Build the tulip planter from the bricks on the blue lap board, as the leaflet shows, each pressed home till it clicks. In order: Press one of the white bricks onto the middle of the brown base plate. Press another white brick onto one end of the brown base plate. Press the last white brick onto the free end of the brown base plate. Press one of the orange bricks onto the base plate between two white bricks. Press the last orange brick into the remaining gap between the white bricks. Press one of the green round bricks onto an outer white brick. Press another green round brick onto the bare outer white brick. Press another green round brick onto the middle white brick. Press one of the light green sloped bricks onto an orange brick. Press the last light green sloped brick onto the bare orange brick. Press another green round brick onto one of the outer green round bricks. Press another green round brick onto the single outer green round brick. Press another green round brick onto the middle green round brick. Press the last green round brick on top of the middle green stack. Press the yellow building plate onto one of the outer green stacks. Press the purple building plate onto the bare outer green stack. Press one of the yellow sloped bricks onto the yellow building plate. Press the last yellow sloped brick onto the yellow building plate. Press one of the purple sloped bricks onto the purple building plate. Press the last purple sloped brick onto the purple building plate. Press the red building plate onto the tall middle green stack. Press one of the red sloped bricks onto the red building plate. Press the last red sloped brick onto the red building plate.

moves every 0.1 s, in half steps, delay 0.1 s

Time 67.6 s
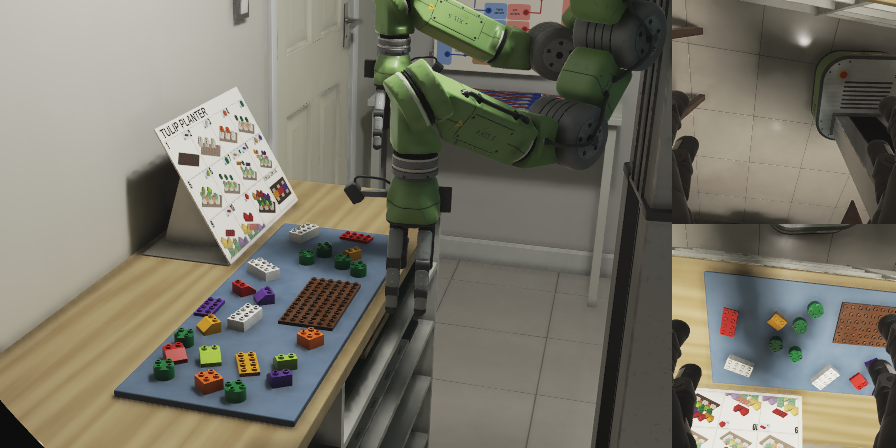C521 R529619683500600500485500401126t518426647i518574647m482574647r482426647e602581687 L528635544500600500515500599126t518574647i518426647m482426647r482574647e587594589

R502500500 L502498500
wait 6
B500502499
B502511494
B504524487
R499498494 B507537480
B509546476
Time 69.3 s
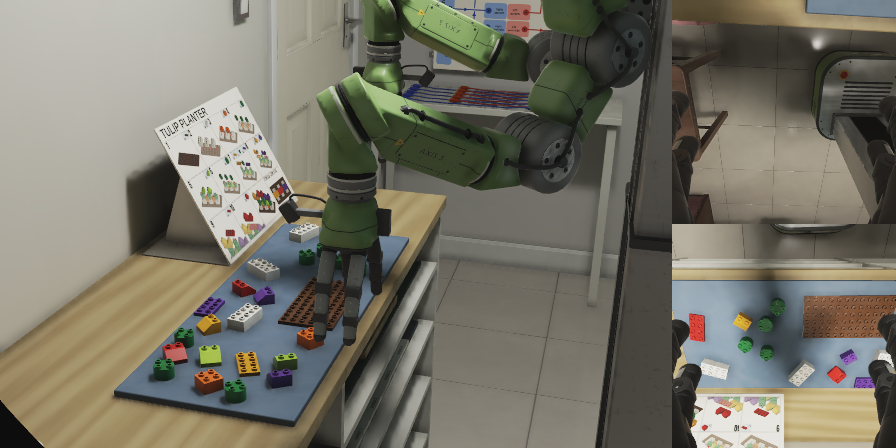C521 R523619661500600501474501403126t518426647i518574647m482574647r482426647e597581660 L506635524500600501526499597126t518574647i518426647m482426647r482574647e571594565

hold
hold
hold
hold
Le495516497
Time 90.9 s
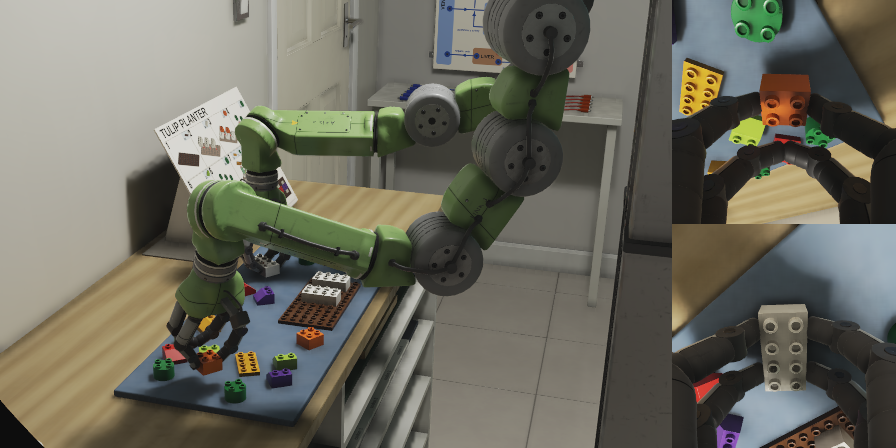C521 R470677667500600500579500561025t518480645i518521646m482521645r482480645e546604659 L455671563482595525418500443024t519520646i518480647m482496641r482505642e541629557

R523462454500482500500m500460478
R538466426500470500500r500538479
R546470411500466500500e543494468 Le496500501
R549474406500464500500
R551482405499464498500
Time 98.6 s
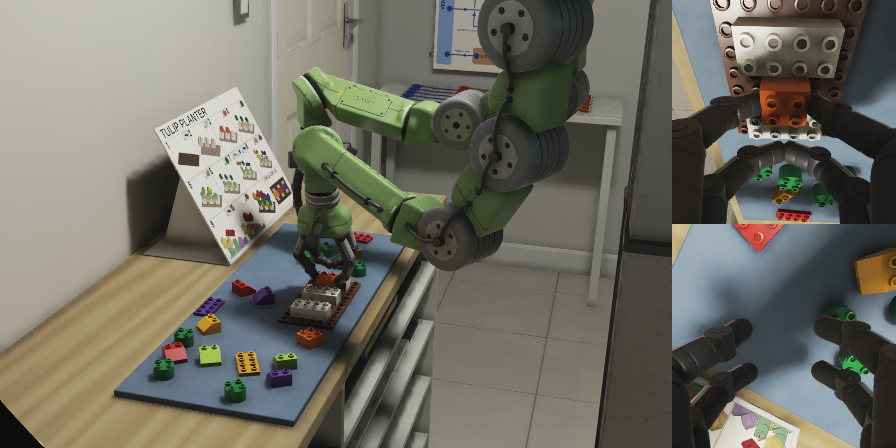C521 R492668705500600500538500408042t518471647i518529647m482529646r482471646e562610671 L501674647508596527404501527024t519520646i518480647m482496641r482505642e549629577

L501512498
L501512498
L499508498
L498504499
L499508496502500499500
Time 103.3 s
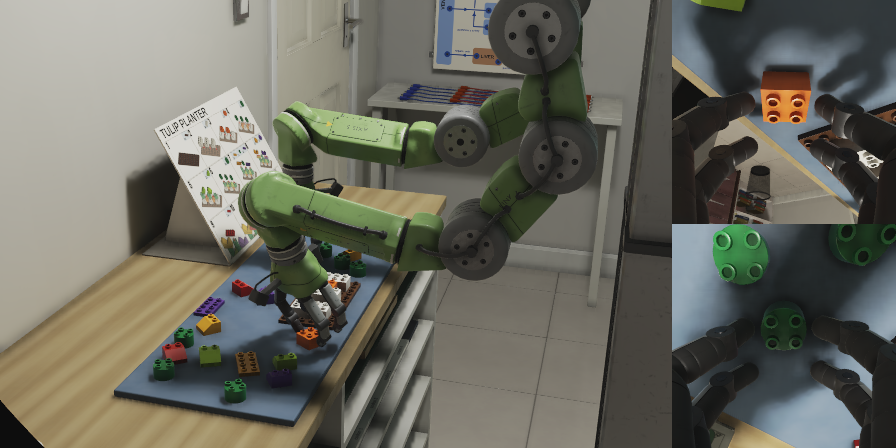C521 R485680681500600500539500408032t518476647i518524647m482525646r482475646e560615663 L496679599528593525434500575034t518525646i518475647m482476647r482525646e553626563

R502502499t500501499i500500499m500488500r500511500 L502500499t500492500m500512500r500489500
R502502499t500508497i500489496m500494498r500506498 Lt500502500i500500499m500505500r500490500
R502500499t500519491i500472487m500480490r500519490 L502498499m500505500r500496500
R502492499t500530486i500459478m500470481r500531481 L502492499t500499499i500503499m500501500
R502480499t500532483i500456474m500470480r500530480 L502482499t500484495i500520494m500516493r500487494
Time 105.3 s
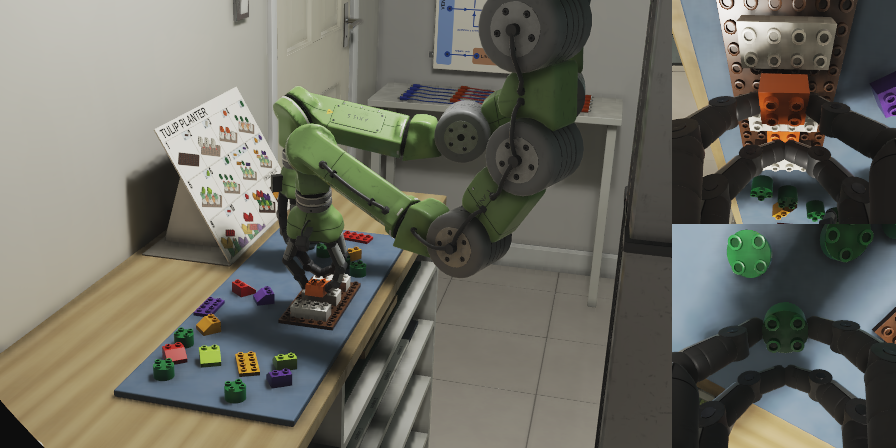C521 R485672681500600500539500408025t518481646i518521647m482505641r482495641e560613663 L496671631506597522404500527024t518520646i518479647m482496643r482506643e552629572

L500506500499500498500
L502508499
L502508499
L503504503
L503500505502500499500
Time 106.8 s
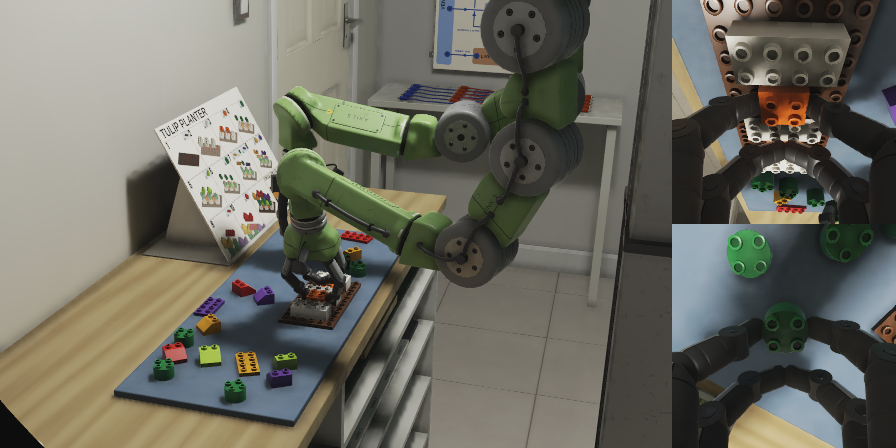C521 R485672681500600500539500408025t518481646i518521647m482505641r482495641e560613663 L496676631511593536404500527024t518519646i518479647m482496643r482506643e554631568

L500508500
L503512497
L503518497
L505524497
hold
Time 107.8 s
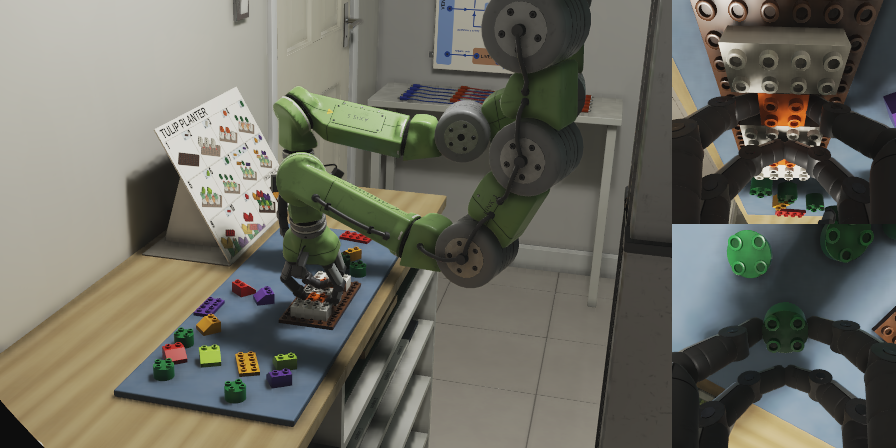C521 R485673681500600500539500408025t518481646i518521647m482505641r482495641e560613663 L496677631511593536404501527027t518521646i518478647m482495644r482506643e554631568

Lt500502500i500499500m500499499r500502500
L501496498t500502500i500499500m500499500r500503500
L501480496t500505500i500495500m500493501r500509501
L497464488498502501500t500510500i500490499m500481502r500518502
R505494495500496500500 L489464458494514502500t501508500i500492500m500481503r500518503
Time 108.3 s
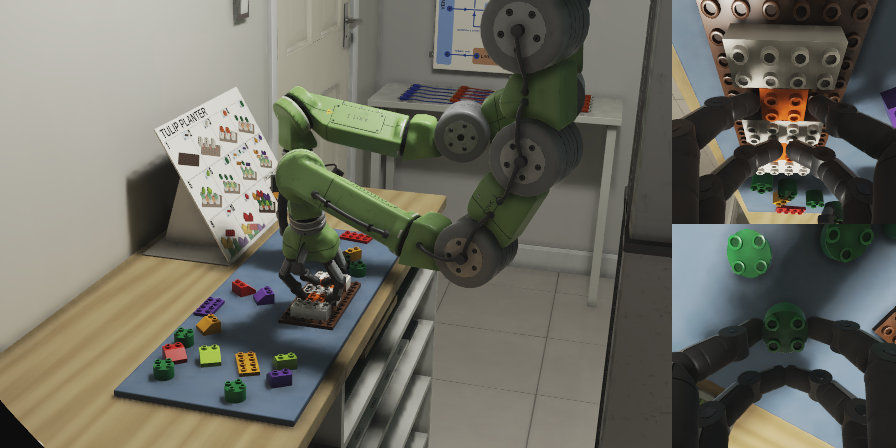C521 R485672681500600500539500408025t518481646i518521647m482505641r482495641e560613663 L496675630511593536404500527035t518525646i518474647m482490644r482511644e554631568

R507488486500492500500 L475474422489526505500t501503500i500497500m500485502r500514502
R513486472500480500500 L469484403487532506500t500498500i500502500m500492501
R519488455500470500500e521492484 L468488397485534506500t500498500e487492497
R525490446502462499500 L468492397485534506500r500502501
R527492441502458499500 L466492397486534508500
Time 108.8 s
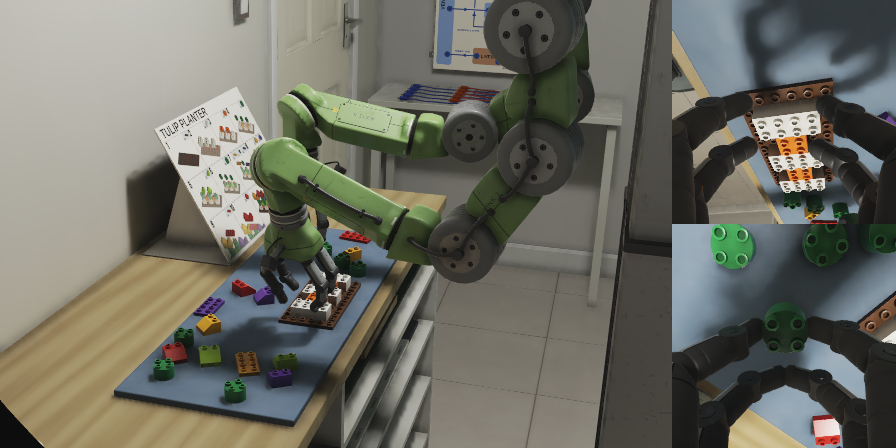C521 R489670673500600500557500418025t518481646i518521647m482505641r482495641e565612660 L488669606514596523414500552043t518529647i518471647m482472646r482528646e550628566

R527494441500456500500 L468496397486534510500m500499500
R527496441499456498500 L468496397486534510500
R527498439499456498500 L470498398486534510500
R527500439500456500500 L470500398489534511500
R527502441500456500500 L468502397489534513500
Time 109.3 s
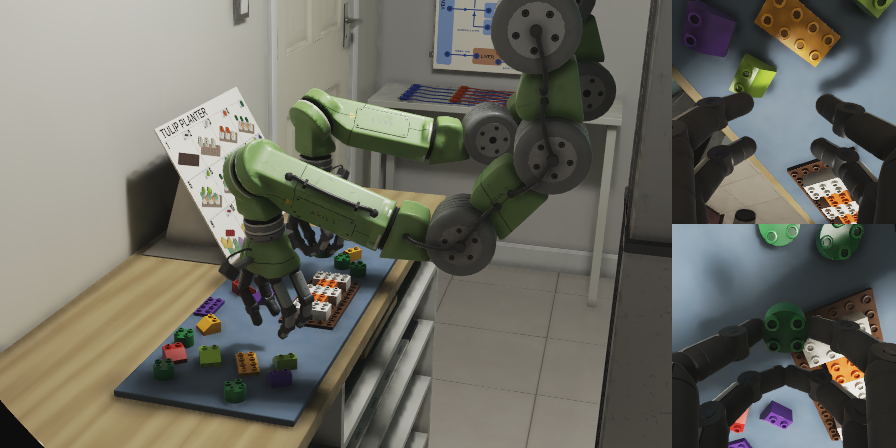C521 R495669659500600501582500443025t518481646i518521647m482505641r482495641e571612656 L481669582511599510431500573042t518529647i518471647m482471646r482529647e548625563

R526504443499458498500 L470504396489534513500
R522504451499464498500 L471508402489534513500
R519508462498472501500 L473516410491530513500
R513510478498484501500 L481522437494520508500
R506512492 L491522465495512505500
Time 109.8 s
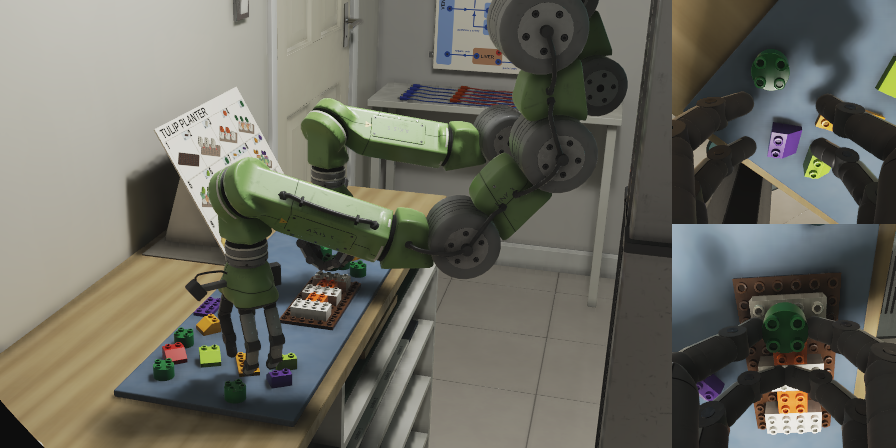C521 R500671646500600501596500472025t518481646i518521647m482505641r482495641e577613653 L472672556501600501455499589042t518529647i518471647m482471646r482529647e547624559

R502508499500498500500 L499514488
hold
hold
hold
hold
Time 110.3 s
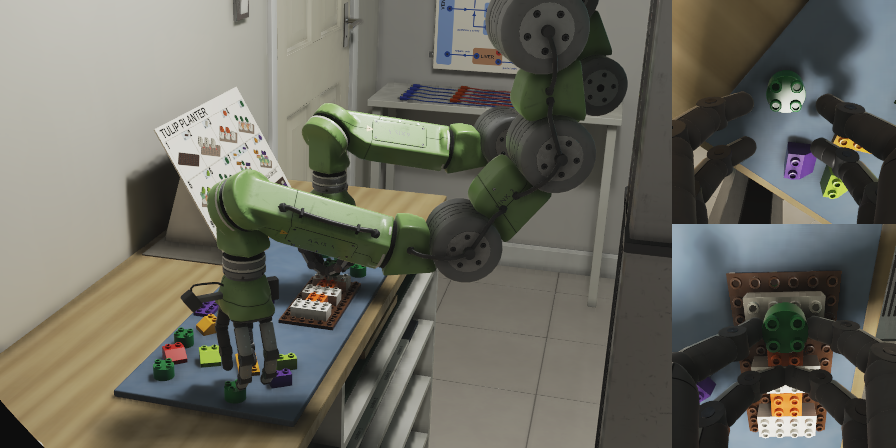C521 R500672646500600501596500473025t518481646i518521647m482505641r482495641e577613653 L472674555500600500457500590042t518529647i518471647m482471646r482529647e548625559

hold
R501498502
L502498501
hold
L502498501
hold
L501502502
L501514502
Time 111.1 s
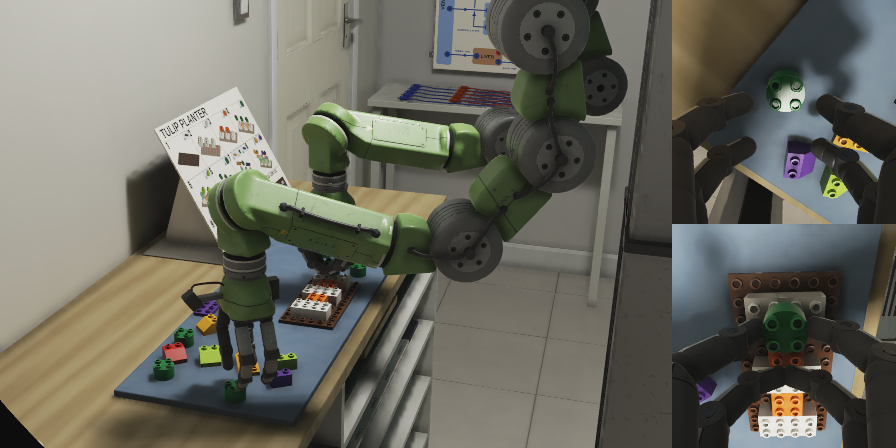C521 R500672646500600501596500473025t518481646i518521647m482505641r482495641e577613653 L472674555500600500457500590042t518529647i518471647m482471646r482529647e548625559

L502526501
L502526499
L502520499t500497500i500503500m500502500r500497500
L502510499t500492500i500509500m500508500r500491500
L502506501t500488500i500512500m500512500r500487500
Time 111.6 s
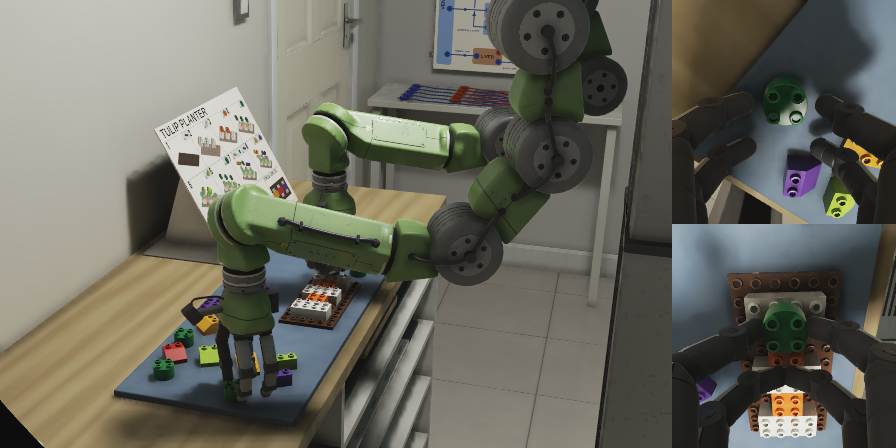C521 R500672646500600501596500473025t518481646i518521647m482505641r482495641e577613653 L472680555500600500457500590037t518526647i518473647m482473646r482527647e548626559

R502502501 Lt500488500i500512500m500512500r500487500
R503504503 L502502499t500497500i500506500m500512500r500488500
R503506503 L502500499t500502499i500500499m500505500r500494499
R502506501 L502498499m500505500r500495500
R502510499 L502492499t500490497i500512496m500507497r500492496
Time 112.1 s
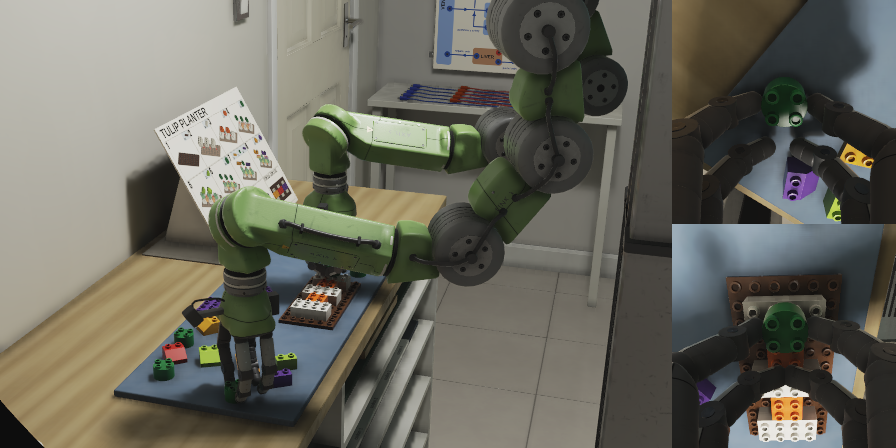C521 R501673647500600501596500473025t518481646i518521647m482505641r482495641e577613653 L472680555500600500457500590029t518523647i518477648m482486647r482512647e548626559

R502514499 L500482500t500478493i500529489m500522489r500477488
R504516499 L502464501t500468486i500541478m500534478r500466477
R506518500 L502454501t500468484i500545474m500532478r500468477
L501466502r500470479
R506514500
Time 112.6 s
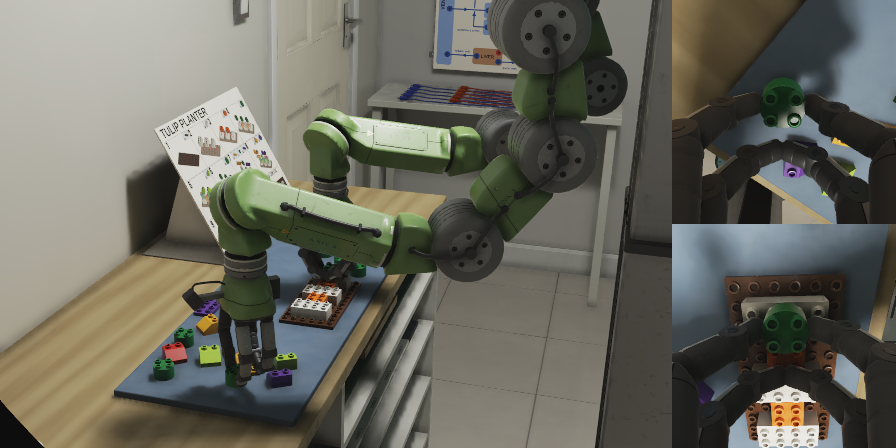C521 R500674647500600502596501473025t518481646i518522646m482505641r482495641e577614653 L472673555500600500457500590025t518519646i518479647m482494643r482504643e548625559

hold
Lm500530479
Rt500524489i500464483m500481489r500518489 L501498502
R504508501t500508497i500487496m500493497r500507497 L506492513500496500500
R502504501t500499500i500500501m500501500r500499500 L510488530500490500500
R502502501t500499500i500501500 L519486555500480500500
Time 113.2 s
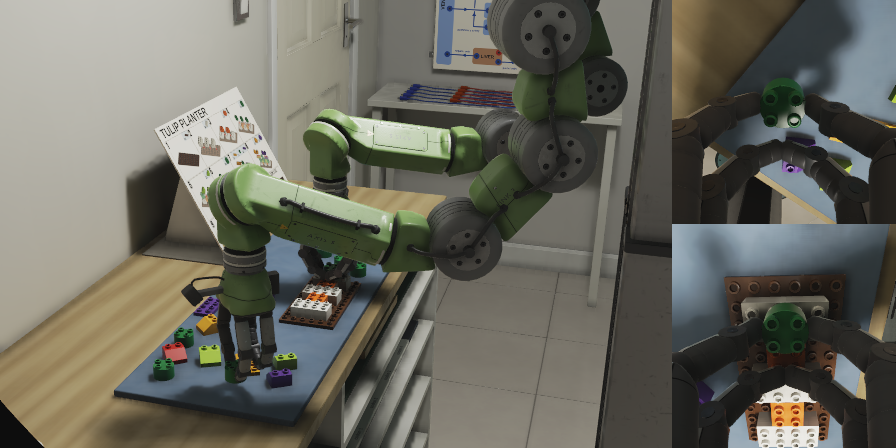C521 R500674646500600502596501473025t519481646i518522646m482506641r482495641e577614653 L472672556500600500457500590024t518519646i518479647m482494643r482504643e547624559

R502500501t500498500i500501500m500501500r500499500 L527488576500472500500
R502500501t500498500i500502500m500502500r500498500 L530490589500468500500
R502496501t500495500i500505500m500508501r500492501 L531492593500468500500
R502478499t500491500i500509500m500516503r500483503 L531494591500468500500
R500460506500504500500t500494500m500517504r500482504 L531496591502468499500
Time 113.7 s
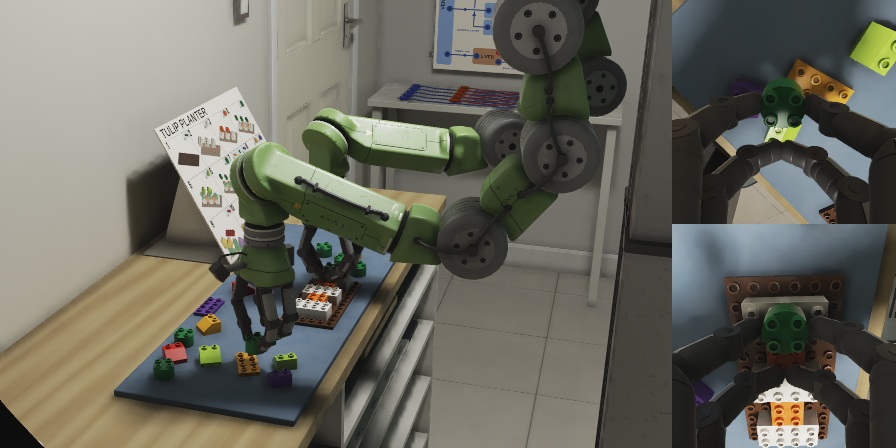C521 R501674647500600501596500473032t519477647i518525646m482509642r482491642e577614653 L478669575500600499437500577024t518519646i518479647m482494643r482504643e552625562

R496456538500522500500i500503500m500514503r500486503 L530496589502468499500
R491464575498544501500i500498500m500508502r500492502 L532496589500468500500
R487482599498556501500m500505501r500496501 L530498589500468500500
R485498606500560500500i500498500r500497501 L531500591502468499500
R486512608500562500500 L529500592502468499500
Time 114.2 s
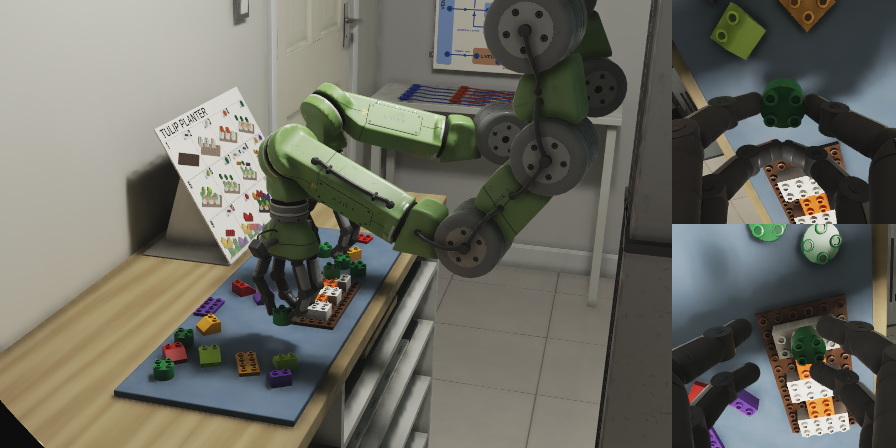C521 R498666660500600500586500449043t519471647i518530647m482527646r482473646e575611656 L486669598500600498417501556024t518519646i518479647m482494643r482504643e553627567

R485516606500562500500 L530502587502468499500
R488522601502558499500 L529504583502468499500
R489526590502552501500 L526506574500472500500
R493528564502538501500 L518510551500482500500
R495524536502522501500 L511512526502490499500
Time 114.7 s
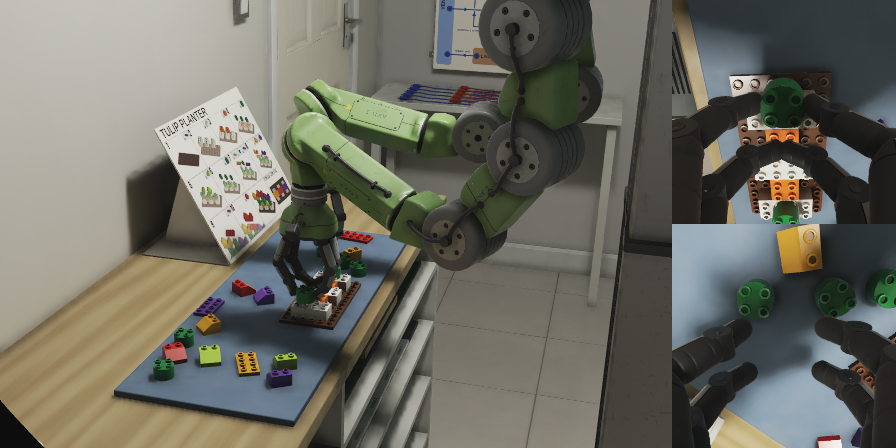C521 R495671686501600499548499413043t519471647i518529647m482529646r482471646e568613663 L493670621500600498405501531024t518519646i518479647m482494643r482504643e550627574

R500512515502510501500 L506508509
hold
hold
hold
hold
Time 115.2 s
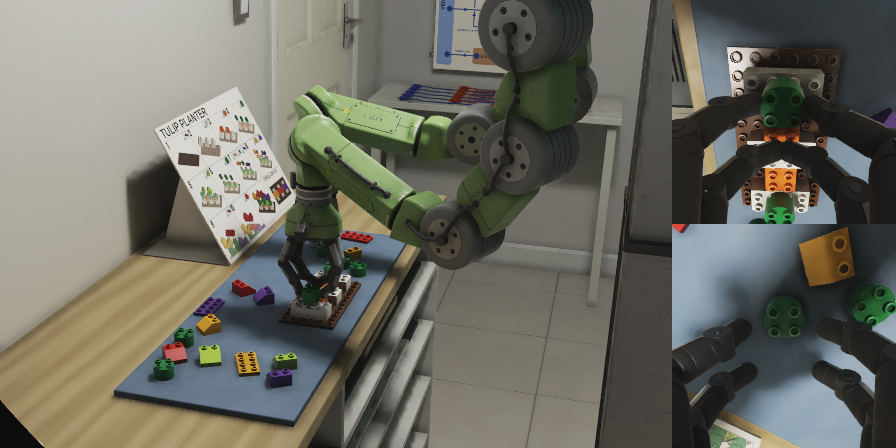C521 R494674691500600500539500408043t519471647i518529647m482529646r482471646e567614665 L494672624500600499404501527024t518519646i518479647m482494643r482504643e550628575

hold
R499500498
L499500498
hold
R501498498 L501498498
L501498498
hold
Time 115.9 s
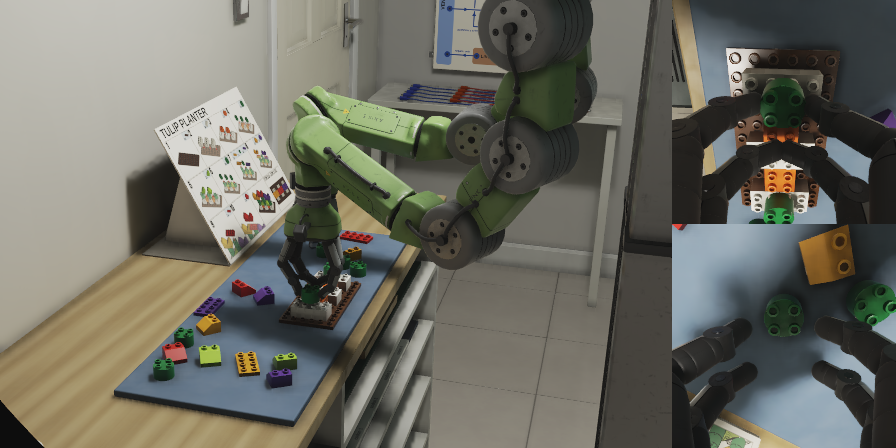C521 R494674691500600500539500408043t519471647i518529647m482529646r482471646e567614665 L494672624500600499404501527024t518519646i518479647m482494643r482504643e550628575

R501506498
R501520498
R502526499
R502524499
R502516499t500505500i500495500m500495500r500505500
R501508498t500511500i500489500m500489500r500511500
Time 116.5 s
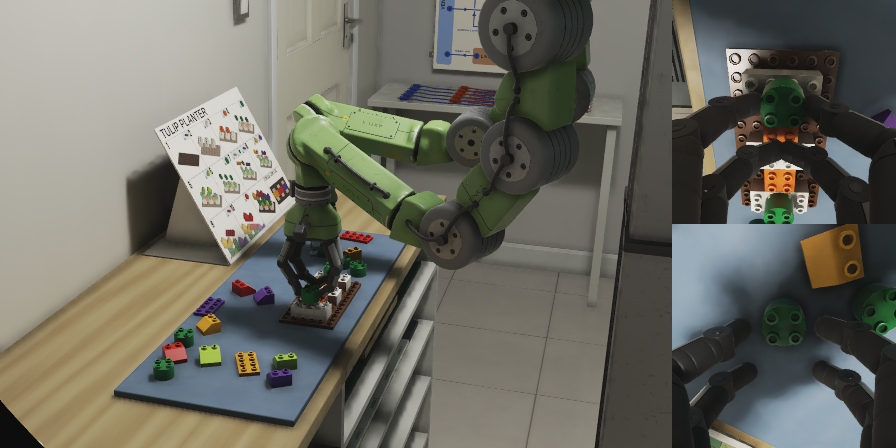C521 R494679691500600500539500408043t519471647i518529647m482529646r482471646e567616665 L494672624500600499404501527024t518519646i518479647m482494643r482504643e550628575

R501502498t500512500i500488500m500489500r500512500 L502500499
R501502498t500512500i500488500m500489500r500512500 L504502499
R502502499t500501499i500498499m500495500r500505500 L504504499
R502500499t500512495i500482493m500486494r500513494 L502506499
R502496499t500523489i500466483m500474486r500526485 L499508498
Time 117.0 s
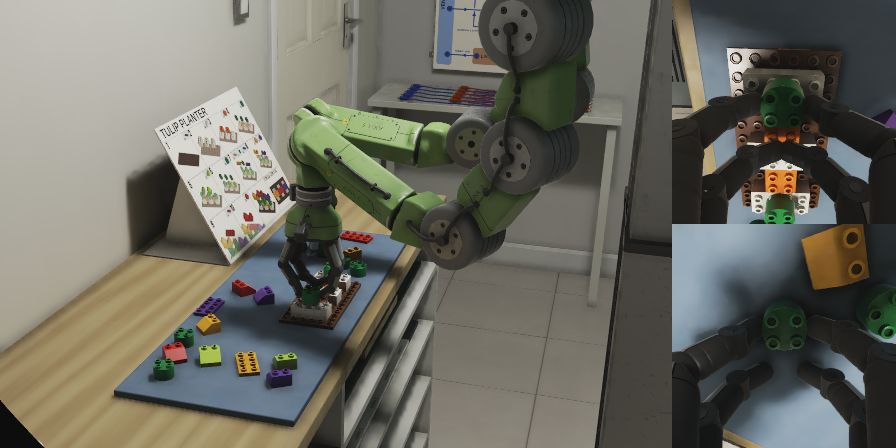C521 R494680691500600500539500408028t519479647i518523648m482516646r482485647e566616665 L494672624500600499404501527024t518519646i518479647m482494643r482504643e550628575

R502488499t500531484i500457475m500466478r500534477e498490501 L501512498
R502474499m500475484r500525484 L503514497
R501456498t500531484i500457475m500475484r500525484 L505518497
R501458498m500475485r500525485 L505518497
R499476498 L505514497
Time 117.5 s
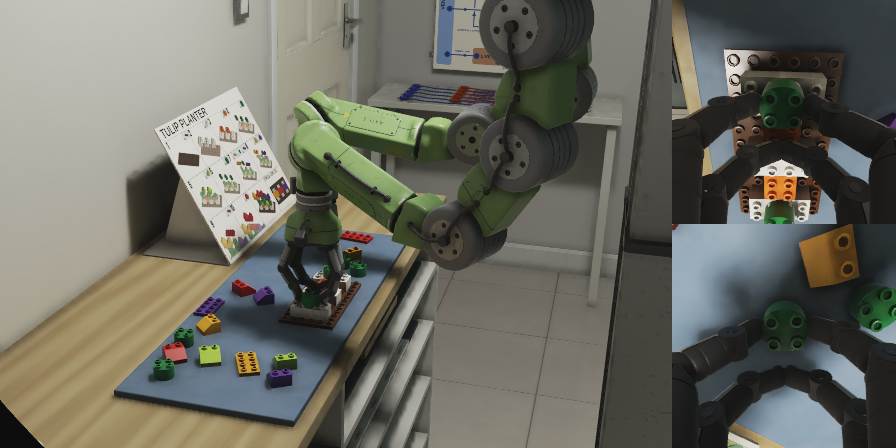C521 R494675691500600500539501408025t519481646i518521646m482505641r482495640e567614665 L494674624500600499404500527024t518519646i518478647m482494643r482504643e550628575

hold
hold
hold
R499490490500496500500 L503508497t500484494i500525491m500517491r500484491
R500482477500490500500 L501504498t500501500i500501500m500501500r500499500
